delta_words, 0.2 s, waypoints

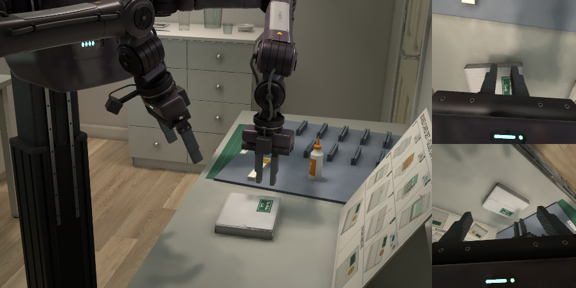R -59 397 1033, 35 92 18, -46 0 89, 110. L 125 535 1188, 0 100 0, 94 0 -35, 22. Base. Camera 600, 1 36 93, 100 -2 0

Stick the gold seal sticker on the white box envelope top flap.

R right 1 away 1 L right 6 down 4 away 56 cw 7 open 7 B500500500
